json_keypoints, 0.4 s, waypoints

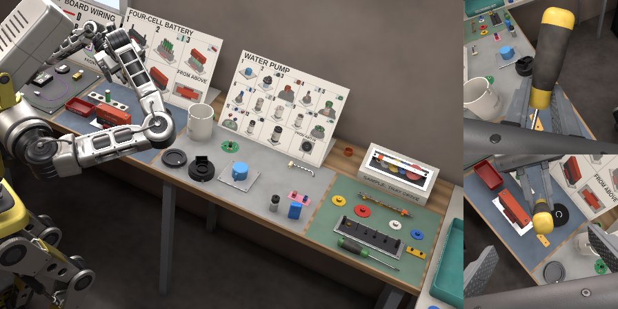R 435 0 350, 38 44 -82, 92 -11 37, 110. L 487 70 254, 5 -91 -42, -92 12 -37, 23. Base. Camera -387 -1285 1381, 54 51 -67, 75 -65 11
{"right": {"points": [389.6, -52.3, 447.9, 375.1, 7.5, 326.1, 495.1, -7.4, 373.8]}, "left": {"points": [481.0, 178.7, 305.0, 467.3, 72.7, 246.3, 507.3, 67.5, 262.5]}, "base": [0.0, 0.0, 0.000]}

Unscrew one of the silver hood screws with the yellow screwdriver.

{"right": {"points": [389.2, -51.8, 448.0, 374.8, 8.1, 326.2, 494.8, -6.9, 374.0]}, "left": {"points": [481.1, 178.6, 305.1, 477.9, 71.2, 250.8, 496.3, 68.8, 258.2]}, "base": [30.4, 3.0, 0.197]}
